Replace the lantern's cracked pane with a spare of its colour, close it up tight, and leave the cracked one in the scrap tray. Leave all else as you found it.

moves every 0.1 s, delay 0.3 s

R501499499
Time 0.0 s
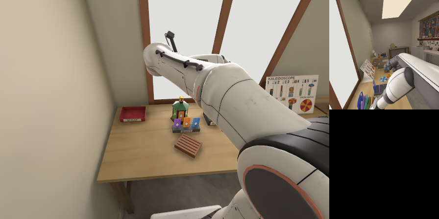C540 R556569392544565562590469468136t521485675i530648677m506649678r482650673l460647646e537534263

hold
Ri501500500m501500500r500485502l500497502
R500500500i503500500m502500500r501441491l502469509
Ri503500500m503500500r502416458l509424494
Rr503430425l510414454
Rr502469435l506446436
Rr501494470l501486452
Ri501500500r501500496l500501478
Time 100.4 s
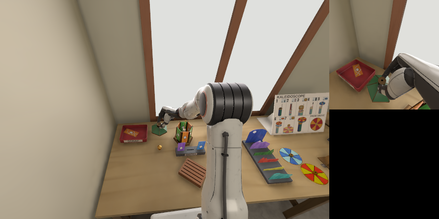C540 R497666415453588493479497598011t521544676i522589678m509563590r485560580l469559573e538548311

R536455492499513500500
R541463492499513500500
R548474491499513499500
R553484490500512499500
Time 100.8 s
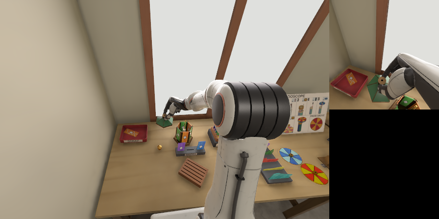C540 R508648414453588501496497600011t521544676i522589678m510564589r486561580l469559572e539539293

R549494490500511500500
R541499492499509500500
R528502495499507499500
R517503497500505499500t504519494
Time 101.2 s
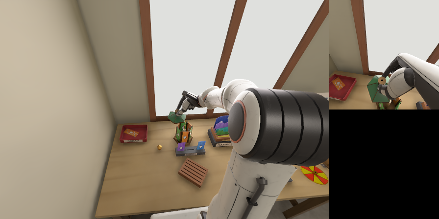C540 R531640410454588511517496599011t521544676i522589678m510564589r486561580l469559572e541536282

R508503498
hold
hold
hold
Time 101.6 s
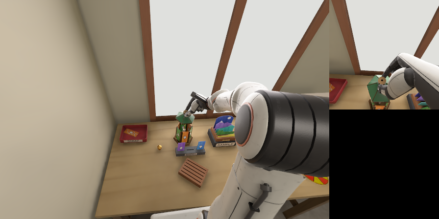C540 R538642409455588514523497597011t522544676i522589678m510564589r486561580l469559572e542536281

R500507499498503500500
R500515498497506500500
R500520498498505500500
R501520499
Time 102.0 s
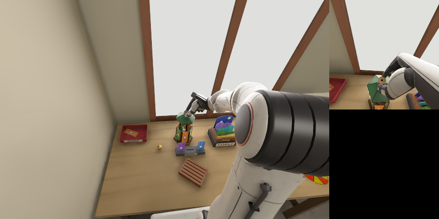C540 R538644409455588513525499597011t522544676i522589678m510564589r486561580l469559572e542536281

R501520499
R500519499
R500515499
R501512499
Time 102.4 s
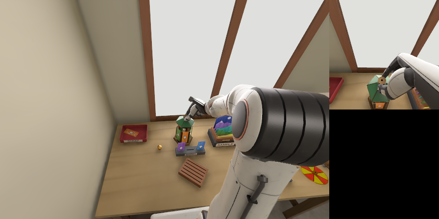C540 R538653409455589513528500596011t522544676i522589678m510564589r486561580l469559572e543537285

R501509499
R500508499
R500509499
R500508499
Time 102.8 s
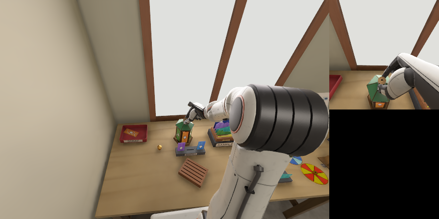C540 R538659409456589513528500596011t522544676i522589678m510564589r486561580l469559572e543538289

hold
hold
hold
hold
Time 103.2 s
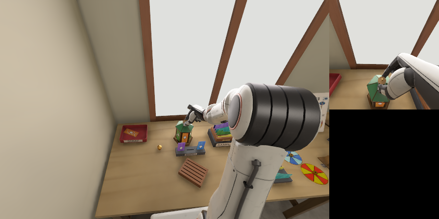C540 R538662409456589513528500596011t522544676i522589678m510564589r486561580l469559572e544539291

hold
hold
R500500499
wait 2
R500499498
hold
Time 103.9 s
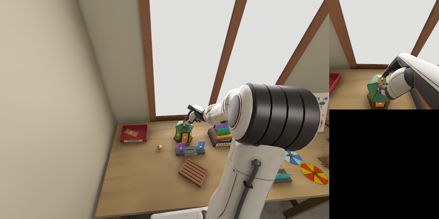C540 R538662409456589514528499596011t522544676i522589678m510564589r486561580l469559572e544539291

R500499499
R500500499t502510498i501490498
Rt501500500i500499500
R500500499t500499500i500501500
Rt500499500i500501500
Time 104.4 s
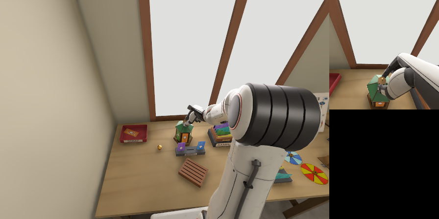C540 R538662409456589514528499596011t521544676i522589678m510564589r486561580l469559572e544539291

R501496499t500498500i500502500
R505489498501499500500t500498500i500503500
R509481497501497500500t500492500i500509500m500498504r500497504l501498503
R512475496501496500500t500487500i499513500m500497506r500496505l501496505
R512476496501496500500t500486500i499514500m500497511r500498509l501497507
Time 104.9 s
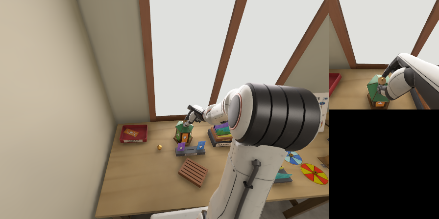C540 R539660408456589514528499596016t521541677i522592678m509564589r486561580l469559572e544539290

R509481496501497500500t500490500m499499510r500499506
R506488498i500504500m499501509
Rr500500503l501500502
Rr500500503l501500502
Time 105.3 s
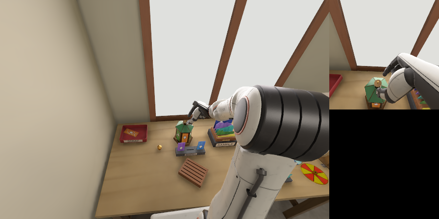C540 R543652407455588513523497597035t521527677i521607678m509560598r486557587l469555579e544537285

Rr500500503l501500502
R500499499r500500503l500500503
hold
hold
